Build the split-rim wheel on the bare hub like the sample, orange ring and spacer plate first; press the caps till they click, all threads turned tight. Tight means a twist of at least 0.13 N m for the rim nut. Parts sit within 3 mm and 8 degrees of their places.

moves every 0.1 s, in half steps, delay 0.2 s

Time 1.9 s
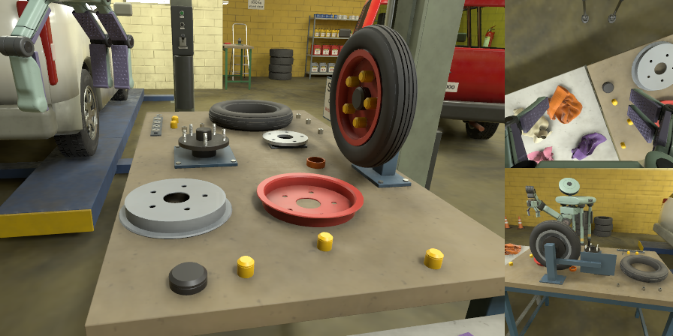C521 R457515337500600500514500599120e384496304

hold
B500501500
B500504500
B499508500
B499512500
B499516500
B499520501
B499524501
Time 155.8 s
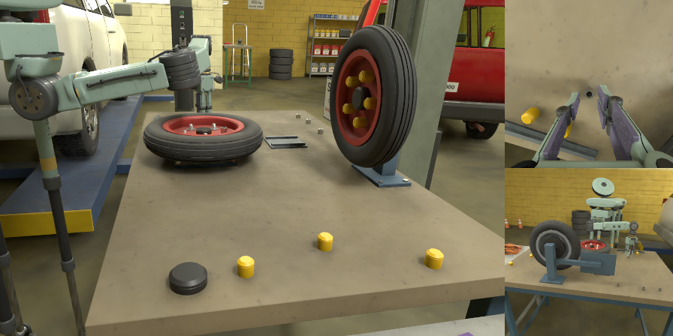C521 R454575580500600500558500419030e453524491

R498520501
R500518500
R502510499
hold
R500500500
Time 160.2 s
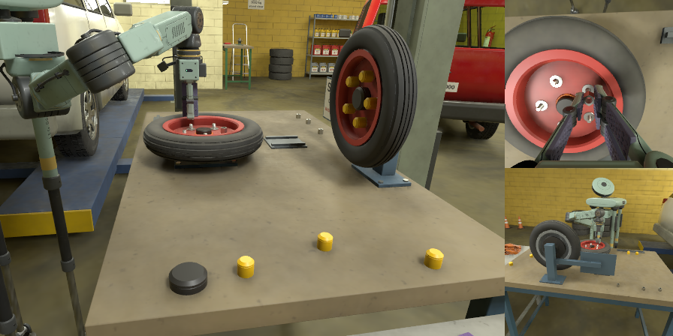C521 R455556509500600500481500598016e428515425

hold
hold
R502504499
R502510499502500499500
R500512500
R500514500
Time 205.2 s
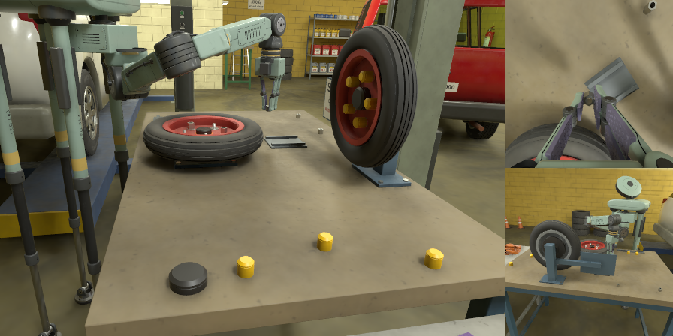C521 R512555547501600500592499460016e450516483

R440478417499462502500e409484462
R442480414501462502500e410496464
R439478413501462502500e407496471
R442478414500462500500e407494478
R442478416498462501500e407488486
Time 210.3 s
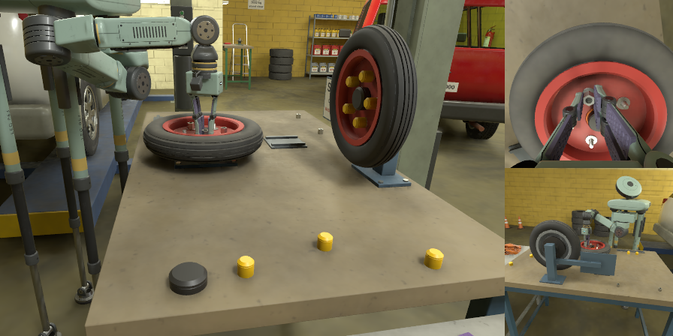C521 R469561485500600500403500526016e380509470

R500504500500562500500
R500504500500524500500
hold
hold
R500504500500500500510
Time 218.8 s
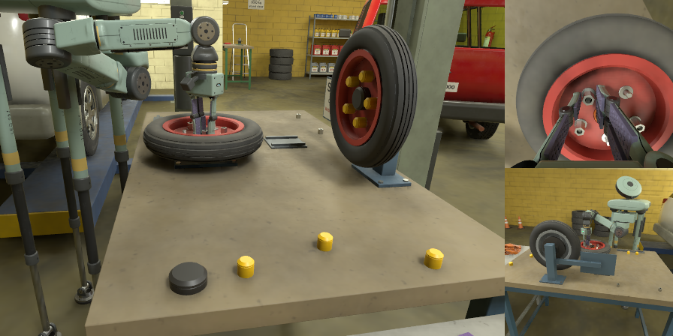C521 R469561485500600500404500529024e381512468

R500500500500392500500e503512495
R500500500500394500500
R500500500500394500500e500500500
R500502500500392500500e500500500
R500500500500394500500e497492503
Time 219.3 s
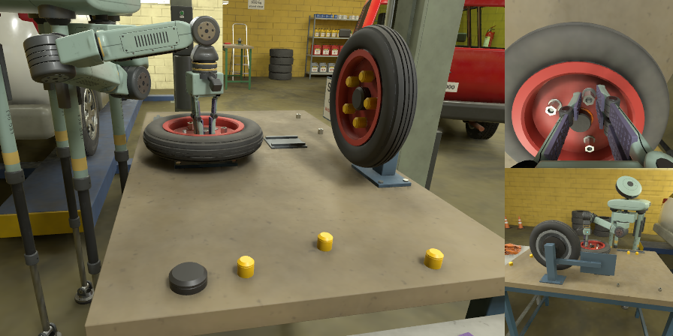C521 R469561485500600500418500442024e382518466

R500500500500394500500e500502500
R500500500500392500500e499494502
R500500500500394500500e499504498
R500500500500392500500e498496501
R500500500502394499500e500502500
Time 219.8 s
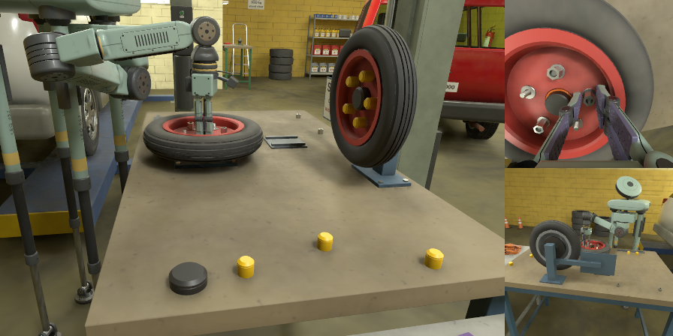C521 R469561485500600500505500400024e382517467

R500500500500394500500e500500500
R500500500500392500500e501506498
R500500500500394500500e501494502
R500500500500394500500e498498501
R500498500500394500500e498496501
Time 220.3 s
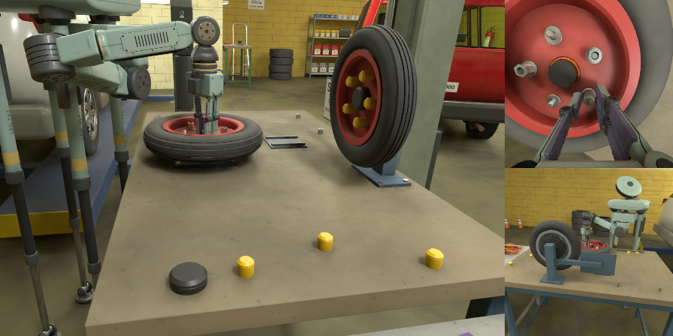C521 R469561485500600500587500451024e382518466

R500500500500394500500e500500500
R500500500500394500500e501510498
R500500500500394500500e500502500
R500500500500394500500e500500500
R500500500500394500500e498496501
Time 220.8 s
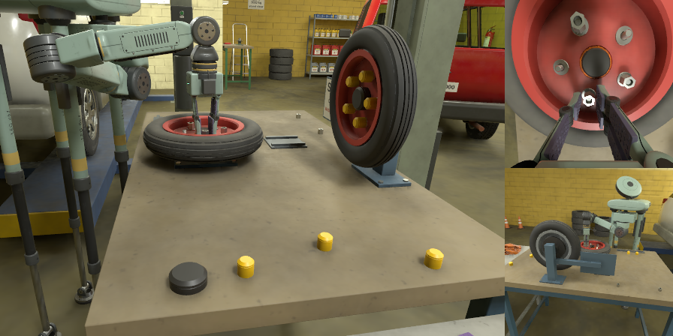C521 R469561485500600500588500547024e382518466

R500500500500398500500
R500500500500436500500e503510497
hold
hold
hold
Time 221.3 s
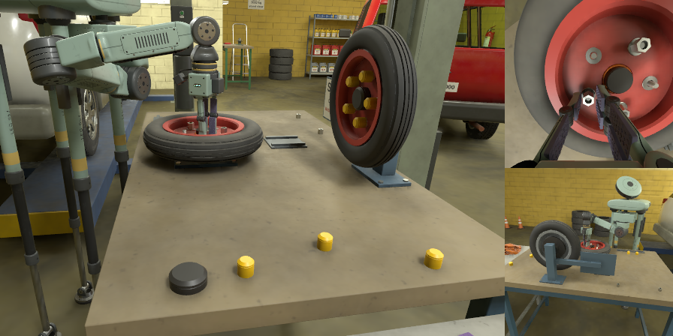C521 R469561485500600500529500596024e383519466

R500500500500500500488
hold
hold
hold
hold
R500500500500500500493
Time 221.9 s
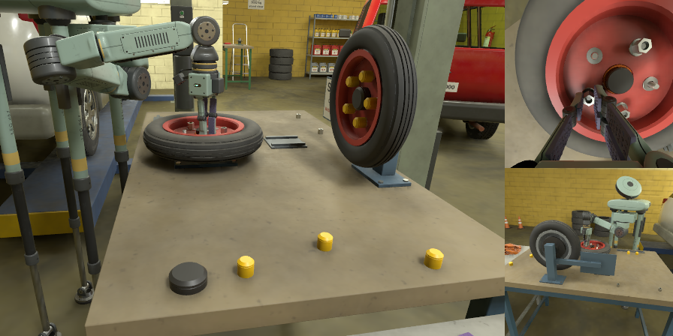C521 R469561484500600500529500596017e382519466

R500500500500524500504
R500500500500568500500
R500500500500598500500
R500500500500606500500
R500500500500606500500e491452519
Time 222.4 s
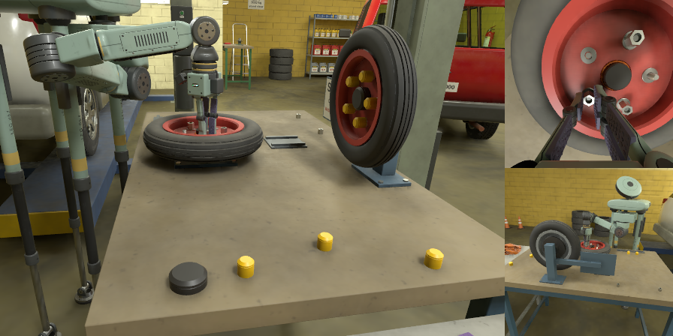C521 R469561485500600500551500586016e382517467

R500500500500606500500e495472512
R500500500500608500500e499490504
R500500500500606500500e501506498
R500500500500606500500e500498500
R500500500500608500500e500500500
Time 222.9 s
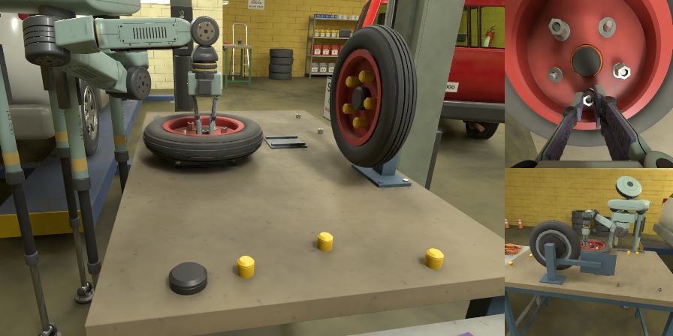C521 R469561484500600500600500494016e380509470

R500500500500608500500e499494502
R500500500500606500500e500502500
R500500500500606500500e501506498
R500500500500608500500e501504498
R500500500500606500500e500498500
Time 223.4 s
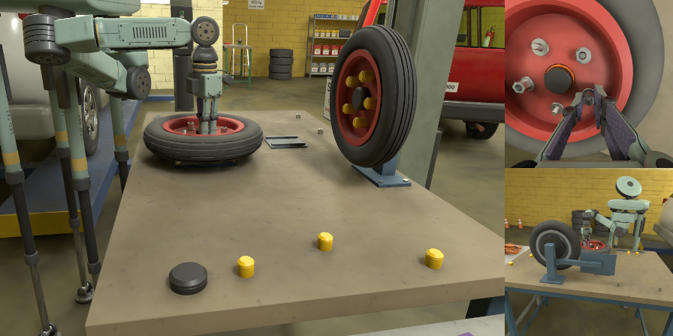C521 R469561484500600500557500418016e380509470

R500500500500608500500e500500500
R500500500500608500500e501498502
R500500500500606500500e501496502
R500500500500606500500e501506498
R500500500500604500500e500500500
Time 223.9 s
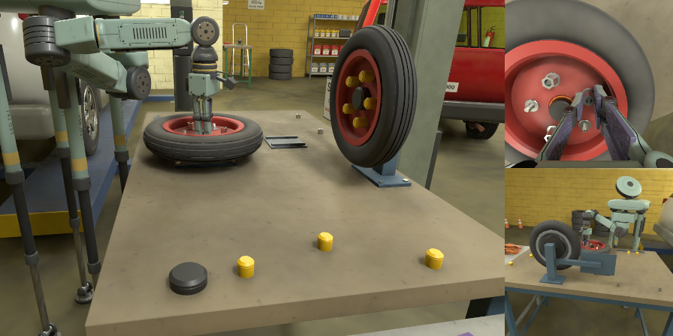C521 R469561484500600500460500408016e380509470

R500500500500608500500e500500500
R500500500500608500500e499494502
R500500500500608500500e500500500
R500500500500606500500e500500500
R500500500500606500500e499508496
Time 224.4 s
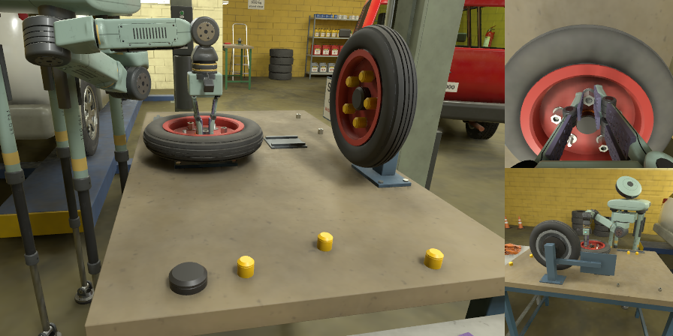C521 R469561484500600500400500495016e380509470

R500500500500606500500
R500500500500584500500e498480509
R500500500500538500500
hold
hold
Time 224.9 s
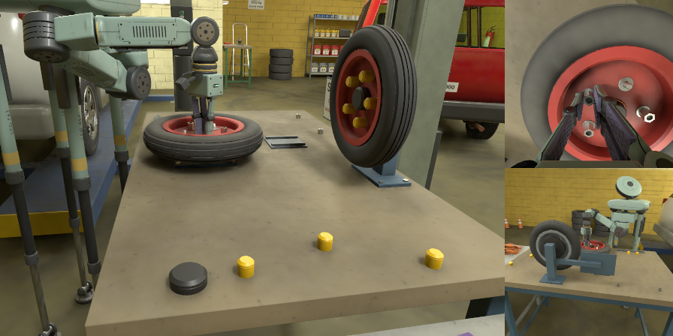C521 R469561485500600500430500571016e380507471

R500500500500500500510
R500500500500500500508
hold
hold
R500500500500492500500
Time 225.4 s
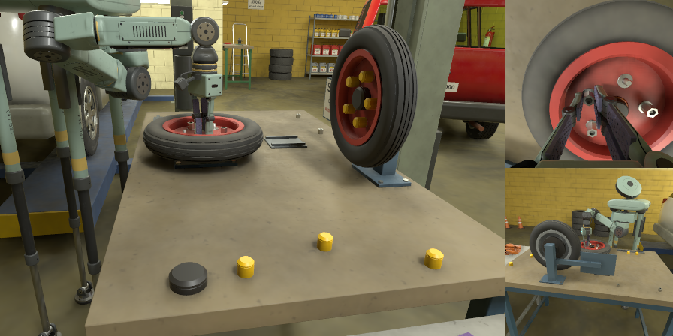C521 R469561485500600500433500574024e380506471

R500500500500456500500
R500500500500416500500
R501500502500396500500
R500500500500394500500
R500500500500394500500
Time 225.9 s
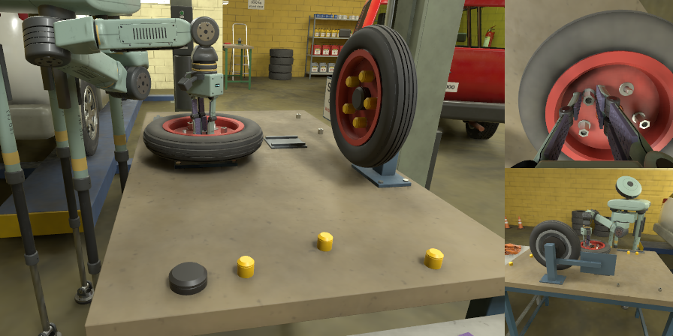C521 R469561485500600500412500548024e380510469

R500502500500392500500e507518494
R500502500500392500500
R500500500500392500500e501496502
R500500500500392500500e501494502
R500498500500394500500e499490502
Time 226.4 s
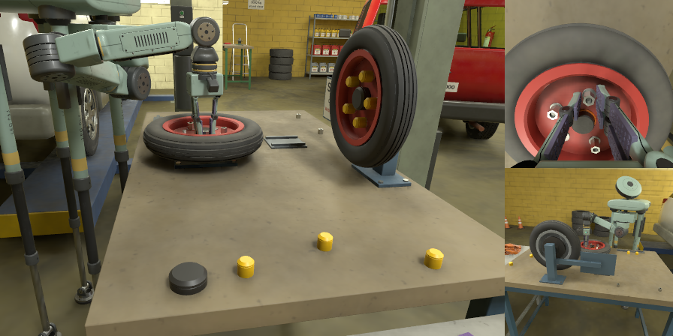C521 R469562485500600500412500452025e382519466

R501500502500394500500e499504498
R500500500500394500500e502502499
R500500500500394500500e499506498
R500500500500396500500e498496501
R500500500500392500500e498498501
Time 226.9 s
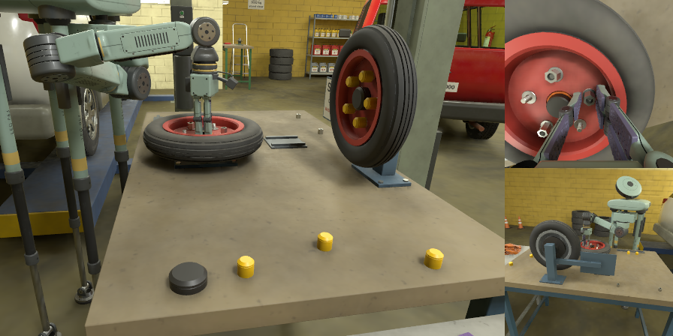C521 R469561485500600500504500400024e382518466

R500500500500394500500e499494502
R500500500500394500500e500500500
R500500500500392500500e501512496
R500500500500394500500e500502500
R500500500500392500500e500500500
